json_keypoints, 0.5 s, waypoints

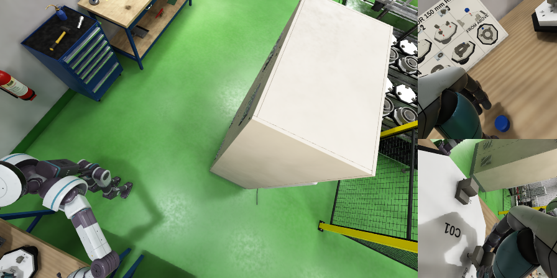R 784 -15 107, 34 55 -76, -85 53 0, 24, tips 22 36 153, 30 80 155, 6 81 154. L 694 350 53, 3 -1 -100, -96 29 -3, 50, tips 22 -22 153, 30 -93 154, 6 -93 154. Base. Camera -265 916 1769, -33 -3 -95, -39 92 11
{"right": {"points": [742.7, -80.5, 198.9, 802.5, -26.6, 107.2, 765.3, -3.2, 107.2], "thumb": [22.3, 35.9, 153.4], "index": [30.1, 80.1, 154.8], "middle": [5.6, 80.5, 154.1]}, "left": {"points": [690.6, 351.0, 172.4, 660.7, 360.4, 51.4, 728.0, 339.7, 53.6], "thumb": [21.7, -22.3, 153.1], "index": [29.8, -93.1, 154.4], "middle": [5.8, -93.2, 154.3]}, "base": [0.0, 0.0, 0.000]}

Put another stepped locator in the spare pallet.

{"right": {"points": [743.2, -73.4, 194.5, 796.9, -15.5, 102.9, 772.3, -0.1, 102.8], "thumb": [25.5, 63.1, 144.4], "index": [29.7, 61.3, 148.6], "middle": [5.9, 71.2, 150.4]}, "left": {"points": [690.6, 351.3, 172.6, 660.8, 360.6, 51.5, 727.9, 340.0, 53.8], "thumb": [21.7, -22.5, 153.1], "middle": [5.8, -92.7, 154.5]}, "base": [0.1, 0.1, 0.000]}
